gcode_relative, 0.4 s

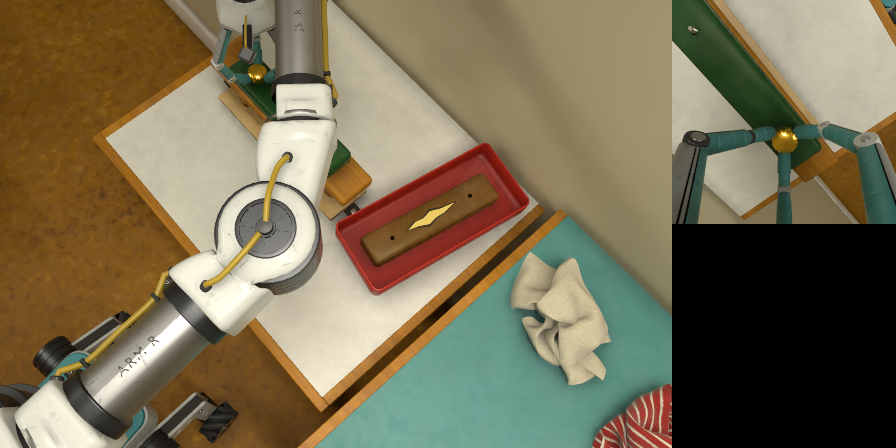R 676 13 139, 1 0 -100, -22 98 0, 23, tips 0 -17 198, 16 10 199, -16 9 199. Camera 314 -411 1018, 27 18 -94, 64 -76 3

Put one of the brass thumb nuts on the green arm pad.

G91 G1 X0.1 Y0.7 Z-0.5 A0.5 B0.2 C-30.9 S26.5
M100 (thumb) 0.0 -10.8 2.8
M100 (index) 17.2 8.8 5.5
M100 (middle) -16.8 7.0 4.9
